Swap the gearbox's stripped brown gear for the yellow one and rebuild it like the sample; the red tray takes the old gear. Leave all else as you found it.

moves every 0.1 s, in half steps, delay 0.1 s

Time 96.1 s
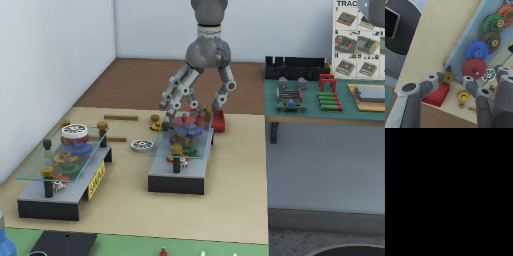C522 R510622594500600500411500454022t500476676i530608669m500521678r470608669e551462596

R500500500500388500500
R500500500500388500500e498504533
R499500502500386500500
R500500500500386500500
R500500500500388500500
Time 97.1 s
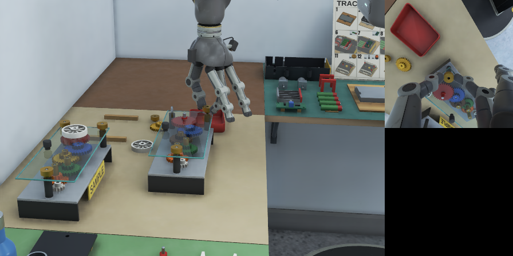C522 R511621594500600500568500427021t500476676i530608669m500521678r470608669e551464615

R502494501t500504499i500499500m500493498r500499501
R502488501t500505499i500497502m500492498r500496503
R500484500i500495503r500495503
R500484500i500493504m500492497r500493504
R500482500t500505498r500493504
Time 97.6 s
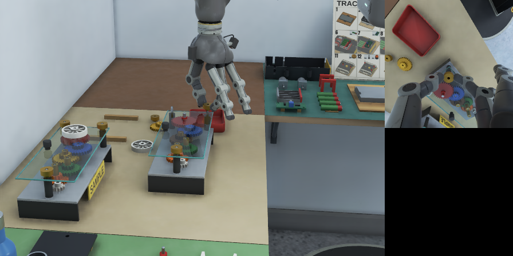C522 R511619594500600500568500426021t500476676i530606671m500521678r470606671e552463615

R500484500i500495502r500494503
R500490500i500496502
hold
hold
R506494472500518500500
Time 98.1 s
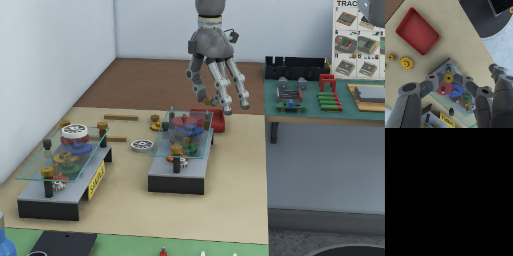C522 R511616594500600500568500426021t500477676i530598675m500520678r470598675e553461616

R515492442500536500500
R522506412500542500500t500506498i500499500m500491497r500499501
R528526397500542500500i500498501m500490497r500498501
R529536393500542500500t500507498i500498501m500489497
R529536393500542500500t500508498i500498501m500488496r500498501
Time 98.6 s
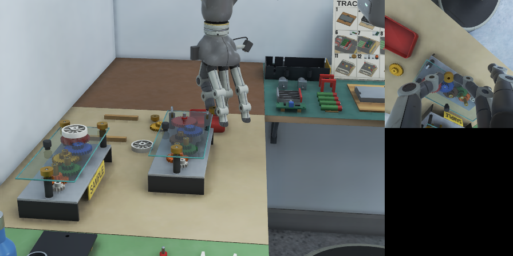C522 R516619574500600500539500408020t500477676i530596675m500520678r470597675e552462595

R530534392500542500500
R526538395500542500500
R524554407500542500500
R519570426500538500500
R511572459500526500500
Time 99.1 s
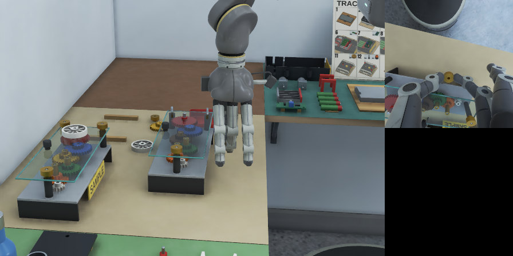C522 R523630548500600500503500400020t500477676i530595676m500520678r470595676e551469572

R504562489499512502500
R502544501
R499526502
R502512501
hold
